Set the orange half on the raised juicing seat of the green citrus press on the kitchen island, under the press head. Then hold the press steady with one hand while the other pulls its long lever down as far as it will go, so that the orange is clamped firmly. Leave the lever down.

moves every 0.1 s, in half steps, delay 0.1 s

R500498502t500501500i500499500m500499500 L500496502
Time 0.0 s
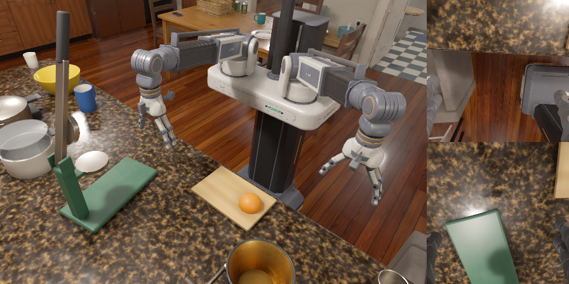C538 R455646444500600500574500433126t500425646i512574647m488574647e467590466 L595645393500600500426500567126t500575645i512426647m488426647e594591417

R508500500t500509500i500491500m500491500
R518502496498500500500t500512500i500488500m500488500
R536506488496502502500t500511500i500489500m500489500
R556512478496502504500t500508499i500490499m500490499
R576518469494502504500t500507500i500490500m500490500
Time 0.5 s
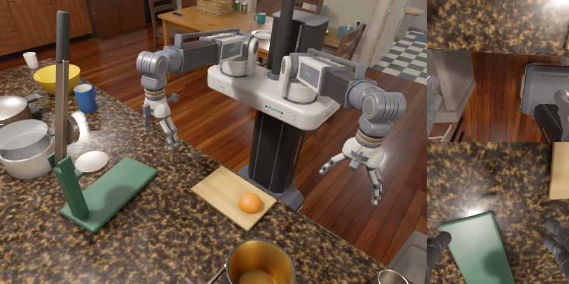C538 R460647442499600498574500432107t500437646i512561647m488561647e470591466 L595645393500600500426500567126t500575645i512426647m488426647e594591417

R590522463492502506500t500506500i500496500m500496500
R598524463492504506500t500506500i500496500m500496500
R600524461492504506500t500499501i500496500m500496500
R600524461492502504500t500511501i500486500m500486500
R598524461492502504500t500502500i500499500m500499500
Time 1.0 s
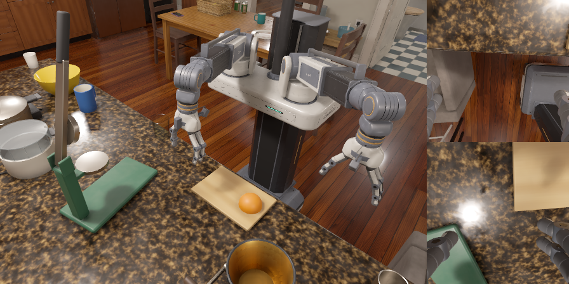C538 R483653432494600493572499431092t500443646i512552647m488552647e491597461 L595645393500600500426500567126t500575645i512426647m488426647e594591417

R598524461492504504500t500505499i500497500m500497500
R598524459492504506500t500498499i500505500m500505500
R600524459492502506500
R600524461490502506500
R600524461490502504500
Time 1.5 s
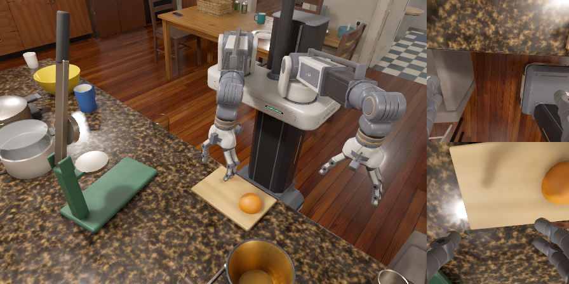C538 R508660421488598486570499429086t500447646i512551647m488551647e515603454 L595645393500600500426500567126t500575645i512426647m488426647e594591417

R598524461492504504500
R592522463492502504500
R582518467492502504500
R564514475494502502500
R542510484496502502500
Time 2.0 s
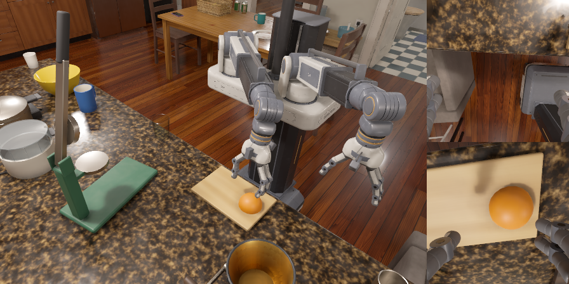C538 R530666411484597480569497427087t500447646i512551647m488551647e537609448 L595645393500600500426500567126t500575645i512426647m488426647e594591417

R522504492
hold
hold
hold
hold
hold
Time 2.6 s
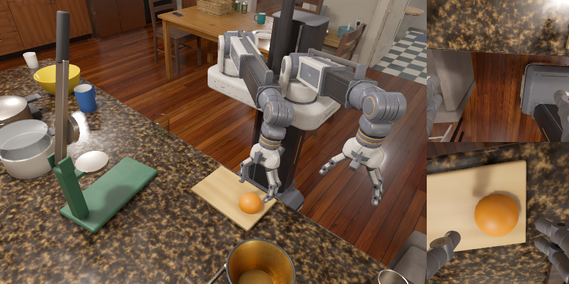C538 R535668408483596479568496427087t500447646i512551647m488551647e542611446 L595645393500600500426500567126t500575645i512426647m488426647e594591417

R498494504
hold
R498494504
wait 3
R498504502t500502500i500499500m500499500
R496514498
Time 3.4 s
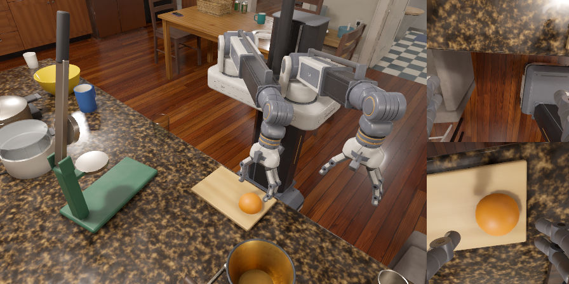C538 R534667409483596479568496427086t500448646i512551647m488551647e542611446 L595645393500600500426500567126t500575645i512426647m488426647e594591417

R492528494
R490540490
R490546490
R492542492
R494534496
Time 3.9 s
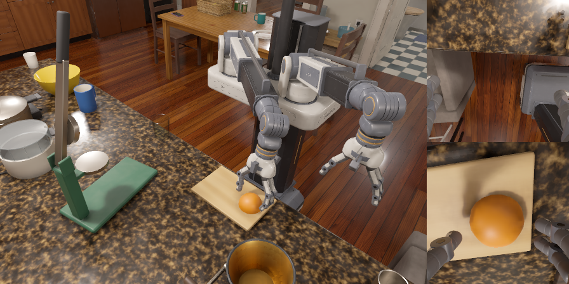C538 R532676406483596479568496427084t500449646i512551647m488551647e541617444 L595645393500600500426500567126t500575645i512426647m488426647e594591417

R496524498
R498516500
R500508502
hold
hold
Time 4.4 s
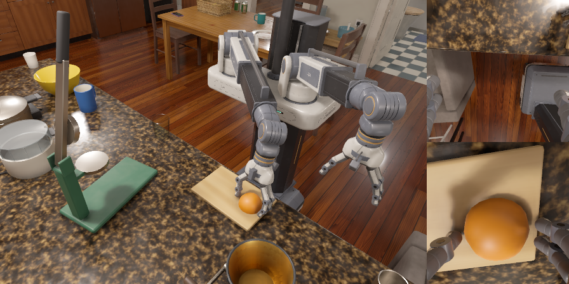C538 R532681405483596480568497427084t500449646i512551647m488551647e540622443 L595645393500600500426500567126t500575645i512426647m488426647e594591417

R500502502
R500498502t500503500i500497500m500497500
Rt500504500i500496500m500496500
Ri500496500m500496500
Rt500504500i500501500m500496500
Rm500496500
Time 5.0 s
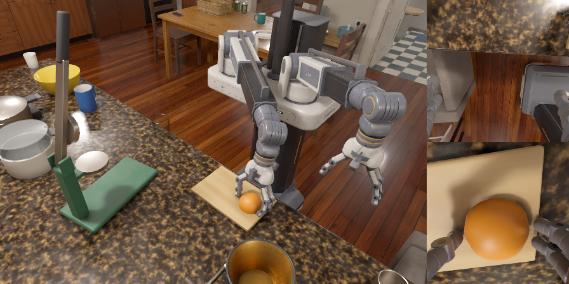C538 R532681405483596480568497427080t500451645i512549647m488547647e540622443 L595645393500600500426500567126t500575645i512426647m488426647e594591417

Rm500496500
Rt500498500m500495500
Rt500498500m500495500
Rm500495500
Rm500495500
Rm500495500
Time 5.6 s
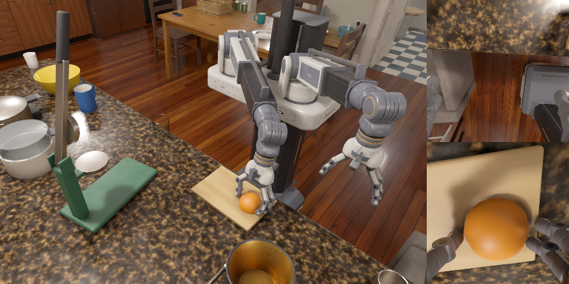C538 R532681405483596480568497427076t500451645i512550647m488540647e540622443 L595645393500600500426500567126t500575645i512426647m488426647e594591417

Rm500495500
Rm500495500
Rm500495500
Rm500495500
Rm500494499
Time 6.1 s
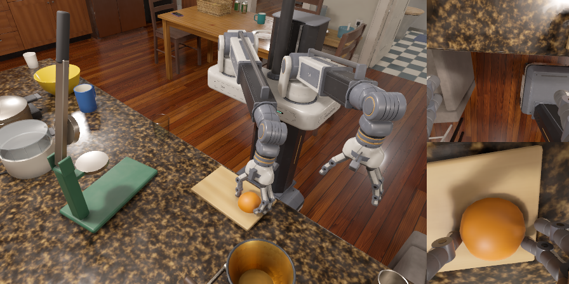C538 R532681405483596480568497427074t500450645i512550647m488533647e540622443 L595645393500600500426500567126t500575645i512426647m488426647e594591417

Rt500504500i500499500m500498499
Rt500508500i500496500m500497499
Rt500512500i500494500m500495499
Ri500494500m500493499
Rt500511500i500493500m500491499
hold
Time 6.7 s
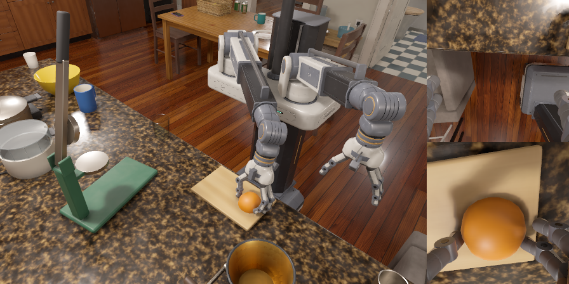C538 R532681405483596480568497427069t500453645i512548647m488533647e540622443 L595645393500600500426500567126t500575645i512426647m488426647e594591417

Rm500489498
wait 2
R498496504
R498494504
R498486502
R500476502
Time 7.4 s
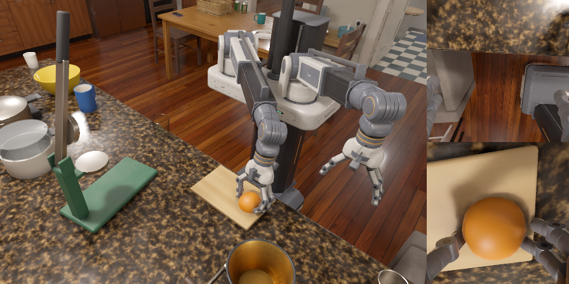C538 R532680406483596480568496427066t500455646i512543647m488533647e540621443 L595645393500600500426500567126t500575645i512426647m488426647e594591417

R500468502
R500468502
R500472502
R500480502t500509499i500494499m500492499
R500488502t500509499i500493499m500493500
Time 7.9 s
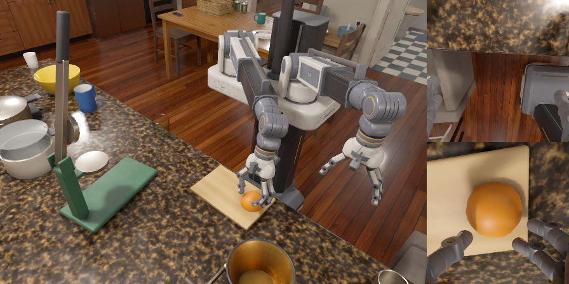C538 R532674406483596479568496427052t500463645i512541647m488523645e540617443 L595645393500600500426500567126t500575645i512426647m488426647e594591417

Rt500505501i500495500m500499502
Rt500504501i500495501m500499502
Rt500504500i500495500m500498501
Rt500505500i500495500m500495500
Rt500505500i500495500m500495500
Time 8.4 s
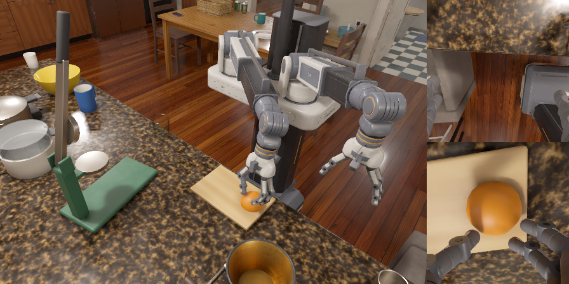C538 R532673405483596479568496427037t500471645i512533647m488519647e540616443 L595645393500600500426500567126t500575645i512426647m488426647e594591417

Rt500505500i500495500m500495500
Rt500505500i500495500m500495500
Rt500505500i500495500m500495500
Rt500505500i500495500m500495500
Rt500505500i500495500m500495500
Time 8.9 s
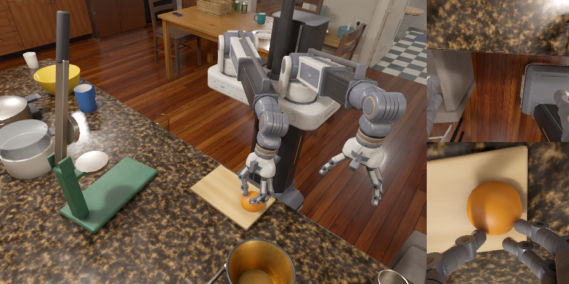C538 R532674405483596479568496427022t500479645i512525647m488511647e540616443 L595645393500600500426500567126t500575645i512426647m488426647e594591417

Rt500505500i500495500m500495500
Rt500502500m500498500
R500496504500498500500t500490500i500502500m500519500
R500496504500492500500t500478499i500513499m500528500
R500496506500484500500t500470499i500523499m500528501
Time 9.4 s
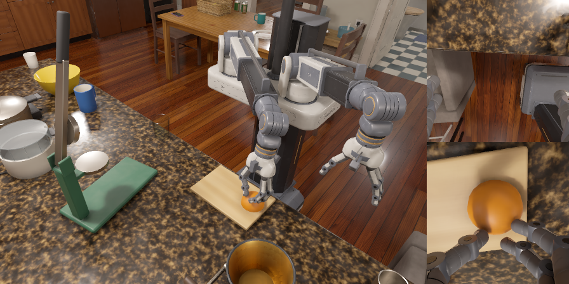C538 R532673406483596479569496428024t500478646i512524647m488515647e540616443 L595645393500600500426500567126t500575645i512426647m488426647e594591417

R500494506500478500500t500474499i500525499m500530499
R502492508500472500500t500485500i500517500
R502490508500468500500
R502490508500466500500
R500490508498468500500m500502500
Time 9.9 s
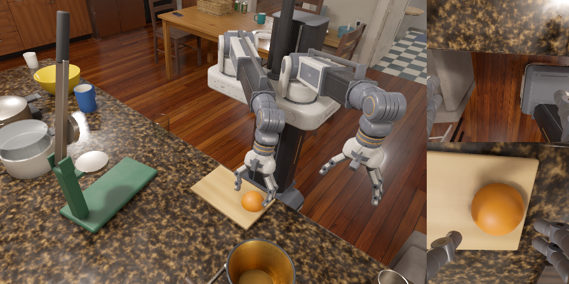C538 R533672407489596476585497448083t500449645i512550647m488549646e538615447 L595645393500600500426500567126t500575645i512426647m488426647e594591417

R502492508498468498500
R502492508500468498500
R502490508500466500500
R502490508500466500500
R502496508500468500500
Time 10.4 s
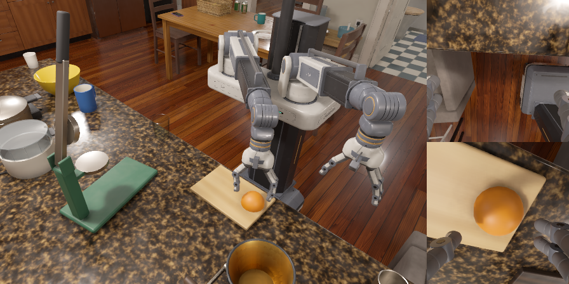C538 R534670408497596473597496474084t500449645i512550647m488550646e535613450 L595645393500600500426500567126t500575645i512426647m488426647e594591417

R500502506500472500500
R500512502500476500500
R500520498500480500500
R500528496500484500500
R500530496500486500500
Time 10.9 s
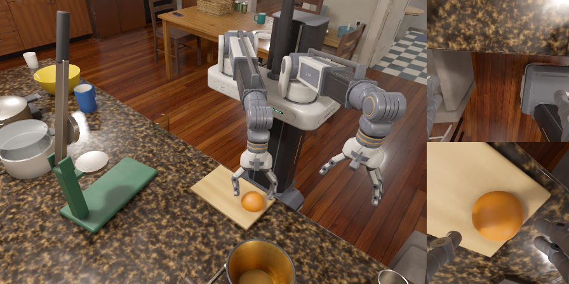C538 R534674408502596473600496493084t500449645i512550647m488550646e532615450 L595645393500600500426500567126t500575645i512426647m488426647e594591417

R500532498500490500500
R500528498500494500500
R500520500500496500500
R500514502
R500506502
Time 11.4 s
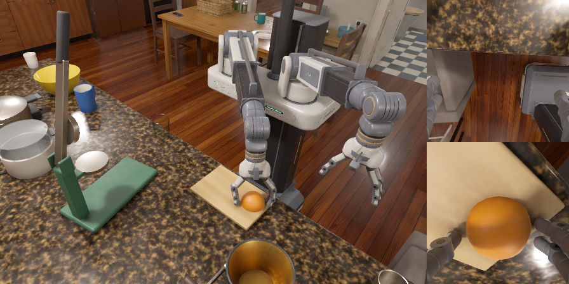C538 R534681407503596474600497500084t500449645i512550647m488550646e531622448 L595645393500600500426500567126t500575645i512426647m488426647e594591417

hold
R500506502500500500500
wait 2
R500504504
R500502506t500505500i500495500m500495500
R500500506t500506500
Rm500495500
Ri500494500m500495500
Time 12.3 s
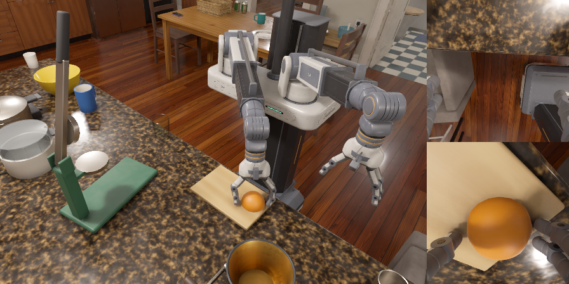C538 R534681407503596474600497501079t500451645i512548646m488546646e531622449 L595645393500600500426500567126t500575645i512426647m488426647e594591417

Ri500494500m500495500
Rm500495500
Rt500503500i500494500m500495500
Rt500504500m500495500
Ri500494500m500495500
Rt500505500m500495500
Rt500505500i500494500m500495500
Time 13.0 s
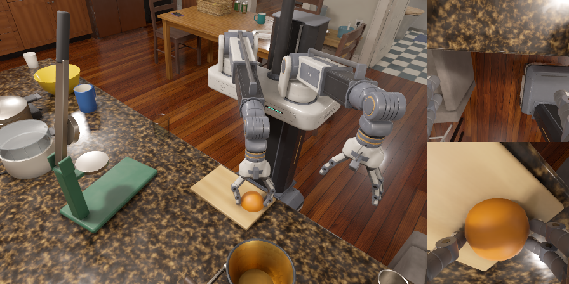C538 R534681407504596474600496501067t500455645i512543646m488538646e531622449 L595645393500600500426500567126t500575645i512426647m488426647e594591417

Rt500501500m500501500
Ri500495501m500501500
Rt500503500i500498501m500498500
Rt500507500i500496501m500494500
Rt500511499i500493500m500492499
hold
Ri500491499m500492499
Rt500509499
hold
Rm500492499
hold
R498496502
R498488502
R498478502
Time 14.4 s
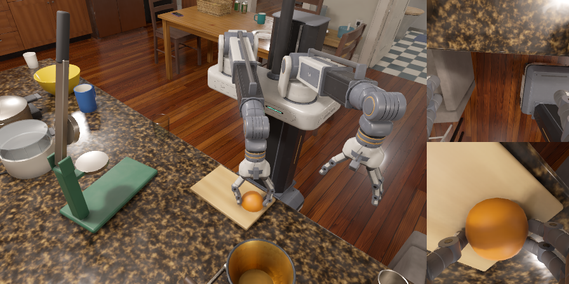C538 R534681407504596474600496501062t500458645i512540646m488536647e531622449 L595645393500600500426500567126t500575645i512426647m488426647e594591417

R500470504
R502466504
R502470502
R500478502
R498488502
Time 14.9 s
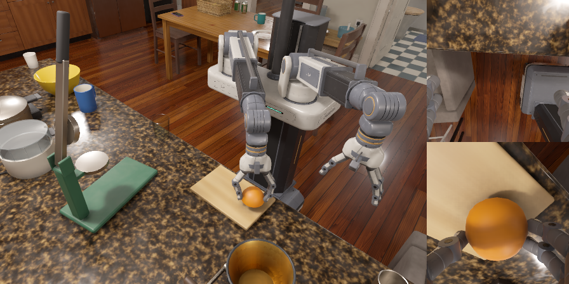C538 R534674407503596474600497500062t500458645i512539646m488535647e531616449 L595645393500600500426500567126t500575645i512426647m488426647e594591417

hold
hold
hold
R490494504498502500500
R478488504
R458478506496506500500
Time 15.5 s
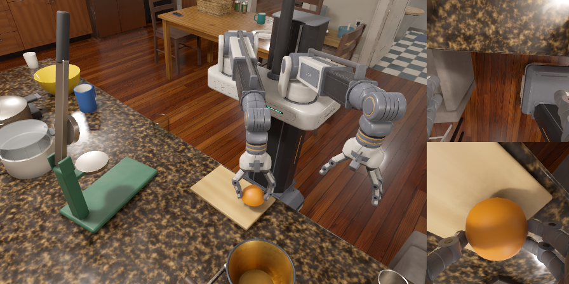C538 R533673407503596473600497500062t500458645i512539646m488535647e530616449 L595645393500600500426500567126t500575645i512426647m488426647e594591417

R442472507494508500500
R422464509492512502500
R408458509492514502500
R400454509492514502500
R398454509492514502500
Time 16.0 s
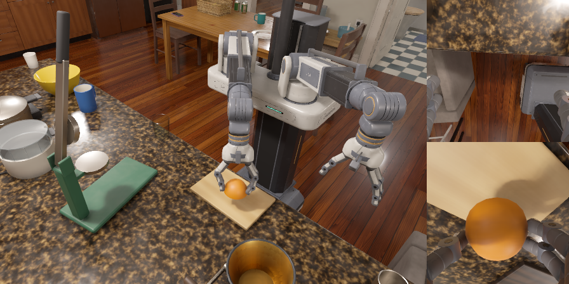C538 R515666409500595468600497491062t500458645i512539646m488535647e515609454 L595645393500600500426500567126t500575645i512426647m488426647e594591417

R398456509492514502500
R398456509490516502500
R400454509490516502500
R400454509492516502500
R400454509492514502500
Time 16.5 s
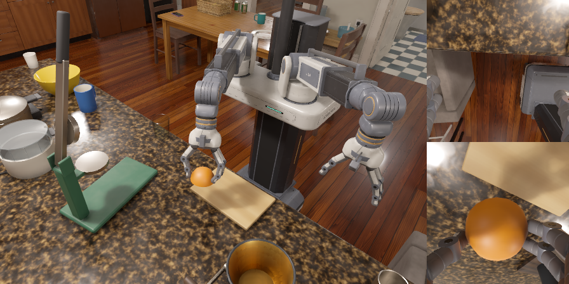C538 R492656410495592462598497480062t500458645i512539646m488535647e500603458 L595645393500600500426500567126t500575645i512426647m488426647e594591417

R400454509490514504500
R400456509490514504500
R400454509492516502500
R398454509492516502500
R400456509492514502500
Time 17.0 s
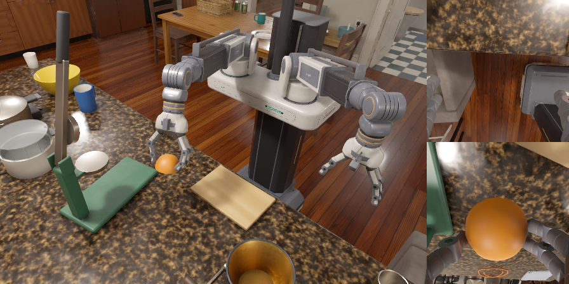C538 R466645412488589456595497468062t500458645i512539646m488535647e482596462 L595645393500600500426500567126t500575645i512426647m488426647e594591417

R400456509490514504500
R400456509490516504500
R404464511490518502500
R406470509488520502500
R412480509486522504500
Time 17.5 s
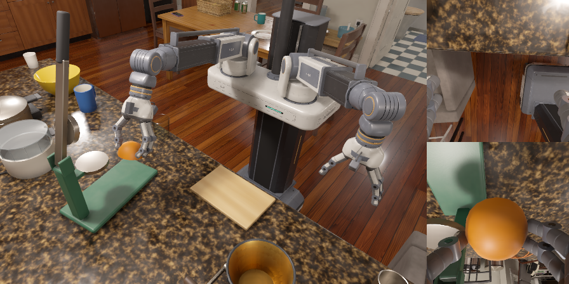C538 R441635414480585452589496455062t500458645i512539646m488535647e465589465 L595645393500600500426500567126t500575645i512426647m488426647e594591417

R418488509486524504500
R430496509486522504500
R444498506488520502500
R460500506490516502500
R474498504494510502500
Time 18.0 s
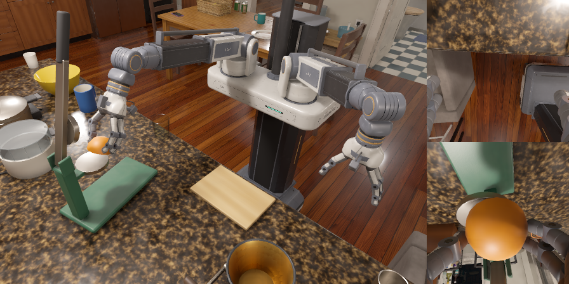C538 R421633415468579447580492440062t500458645i512539646m488535647e454590468 L595645393500600500426500567126t500575645i512426647m488426647e594591417

hold
R498496502
hold
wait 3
R504496502
hold
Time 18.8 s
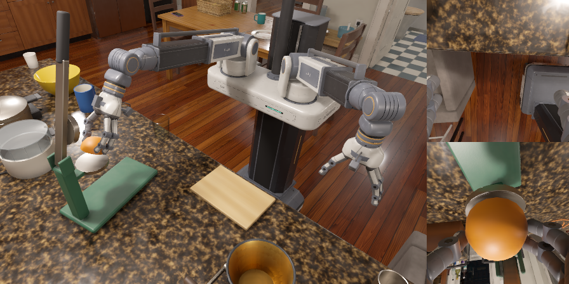C538 R417633416465577447577491437062t500458645i512539646m488535647e452591469 L595645393500600500426500567126t500575645i512426647m488426647e594591417

hold
hold
R498500500
R494504496
R490512492
R488516488
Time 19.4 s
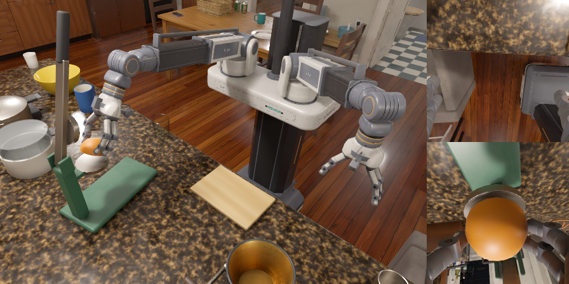C538 R416635414465577447577491437062t500458645i512539646m488535647e451593467 L595645393500600500426500567126t500575645i512426647m488426647e594591417

R490520490
R494520494
R498518498
R500516500
R500512502
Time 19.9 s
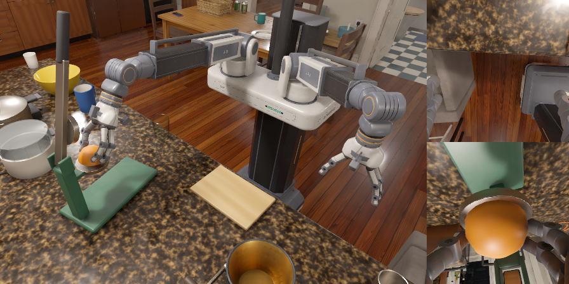C538 R415640412465577447577491437060t500459645i512539646m488533647e450597465 L595645393500600500426500567126t500575645i512426647m488426647e594591417

R500508504t500507500i500495500m500496500
R500500504t500502500i500498500m500499500
R500498502t500499500i500501500m500501500
Rt500497500i500502500m500502500
Rt500496500i500503500m500504500
Rt500495500i500504500m500505500
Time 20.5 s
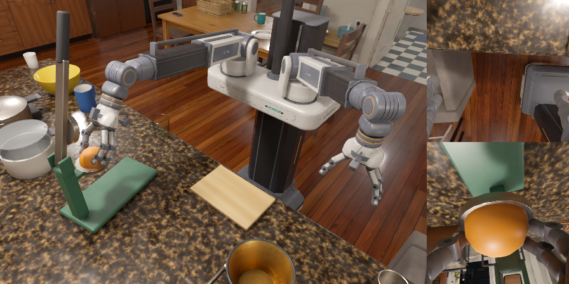C538 R415641412465577447577491437065t500456645i512542646m488535647e450598465 L595645393500600500426500567126t500575645i512426647m488426647e594591417

Rt500492500i500508500m500513500
Rt500496500
Ri500503500
hold
R504494508 L494498504t500491500i500509500m500509500
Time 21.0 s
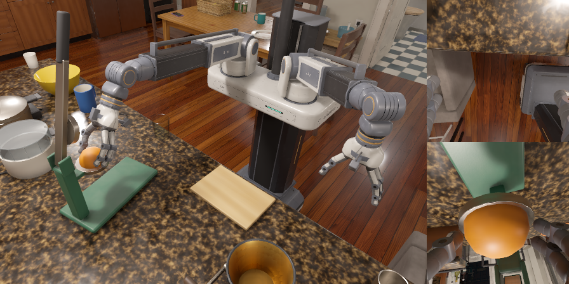C538 R415641412465577447577491437080t500451645i512548646m488547647e450598465 L595645393500600500426500567126t500575645i512426647m488426647e594591417

R510488518 L482500506498504502500t500488500i500512500m500512500
R520480534 L462502510498508504500t500489500i500511500m500511500
R530472550498502500500 L438504513496510508500t500491499i500511499m500511499
R534462556494508494500 L414508517494514510500t500493500i500511500m500511500
R530454548486516486500 L396512521494518512500t500494500i500511500m500511500
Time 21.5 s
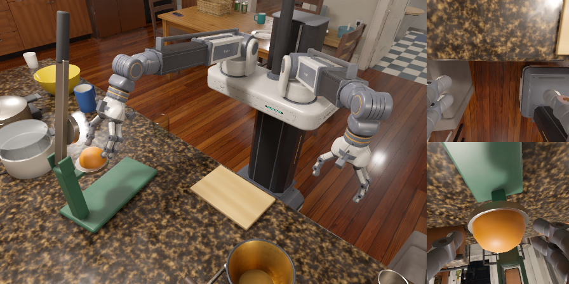C538 R420636421465577446576489435080t500451645i512548646m488548647e455594474 L583647395496600498431499572099t500560646i512443647m488443647e586592420

R518448532476526476500 L386512523494520512500t500494500i500512500m500512500
R508442516468534466500 L384512521492520512500t500493500i500512500m500512500
R504438506462540458500 L386514523492520514500t500493500i500512500m500512500
R502434504460542454500 L386514523494520514500t500492500i500512500m500512500
R504434506458542454500 L386512521494520514500t500492500i500511500m500511500
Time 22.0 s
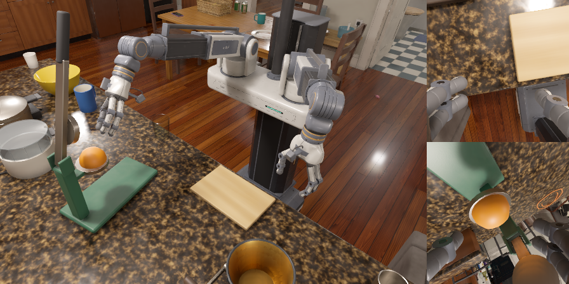C538 R423622424469570435545451426080t500451645i512548646m488548647e456586484 L554651400485599494445496583073t500550646i512460647m488460647e568597428

R504434508460542452500 L384512521492520514500t500491500i500505500m500505500
R504434510460540450500 L384514523492518514500t500491500i500504500m500504500
R504432512460538448500 L386514523494518514500t500491500
R506432514460536448500 L386512521494520514500t500498500i500503500m500503500
R504430514460534446500 L386512521492520514500t500488498i500512498m500512498
